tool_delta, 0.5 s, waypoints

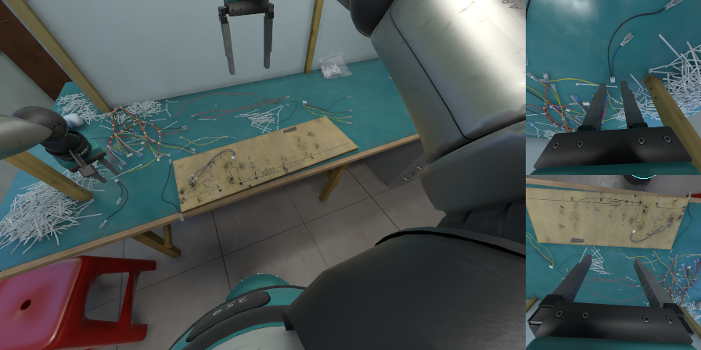R -33 192 475, 0 100 0, -93 0 -36, 80. L -477 440 317, -20 97 17, -63 0 -77, 27. Camera 1228, 0 81 59, 100 0 0

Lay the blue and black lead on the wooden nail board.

R500500500 L499498537
